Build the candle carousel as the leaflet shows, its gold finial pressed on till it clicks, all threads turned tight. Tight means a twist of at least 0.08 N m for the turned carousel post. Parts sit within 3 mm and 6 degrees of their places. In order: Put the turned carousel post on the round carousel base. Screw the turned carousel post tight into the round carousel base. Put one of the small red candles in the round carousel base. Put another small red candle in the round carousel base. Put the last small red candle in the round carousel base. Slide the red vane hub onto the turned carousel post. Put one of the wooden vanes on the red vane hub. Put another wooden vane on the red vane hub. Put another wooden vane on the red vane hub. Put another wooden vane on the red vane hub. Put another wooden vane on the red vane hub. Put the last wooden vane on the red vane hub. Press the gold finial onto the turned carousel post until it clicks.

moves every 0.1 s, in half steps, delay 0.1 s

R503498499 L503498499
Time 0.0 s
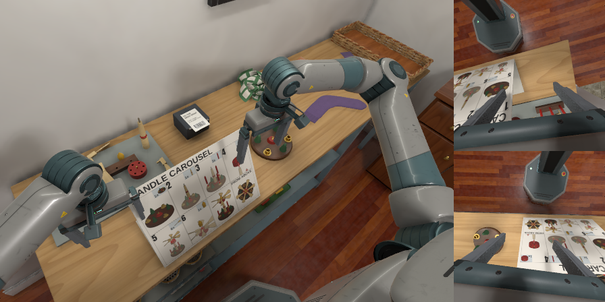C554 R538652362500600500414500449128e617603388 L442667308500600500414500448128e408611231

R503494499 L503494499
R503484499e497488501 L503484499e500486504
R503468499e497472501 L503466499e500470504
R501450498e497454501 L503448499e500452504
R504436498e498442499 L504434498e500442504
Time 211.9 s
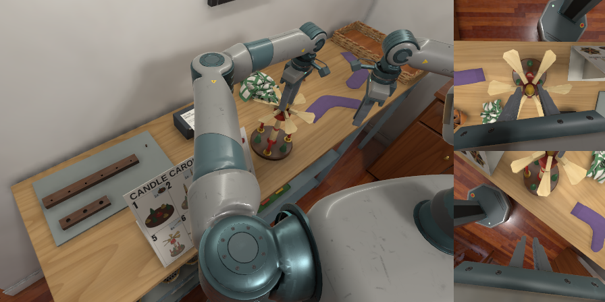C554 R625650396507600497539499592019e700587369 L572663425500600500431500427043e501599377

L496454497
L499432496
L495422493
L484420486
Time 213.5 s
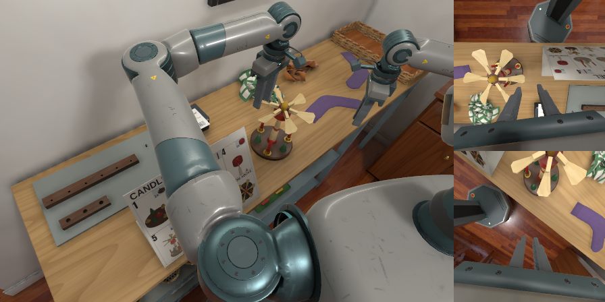C554 R625650396507600497539499592019e700588369 L542643405500600501431501427043e467590368

hold
hold
hold
hold
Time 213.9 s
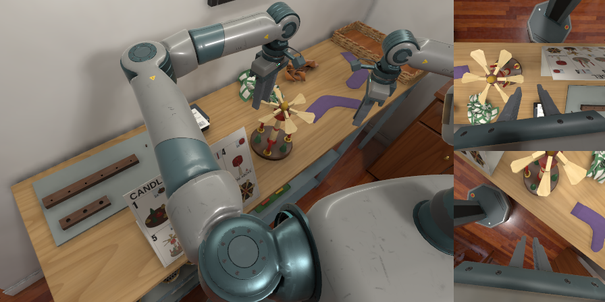C554 R625650396507600497539500592019e700588369 L542643405500600500431500427043e466590368

hold
hold
hold
hold
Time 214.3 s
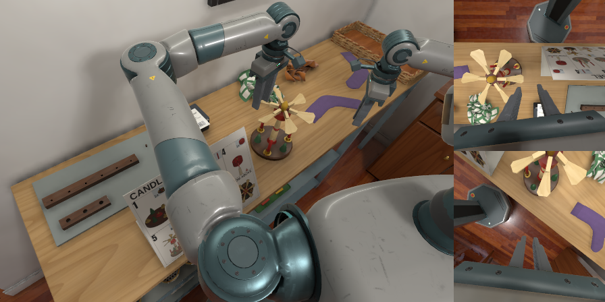C554 R625650396507600497539499592019e700588369 L542643405500600500431500427043e466590368

hold
hold
hold
hold
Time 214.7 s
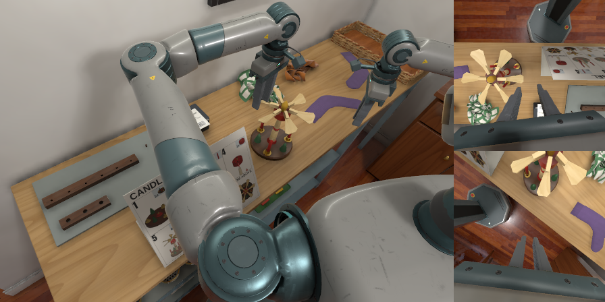C554 R625650396507600497539499592019e700588369 L542643405500600500431500427043e467590368

done
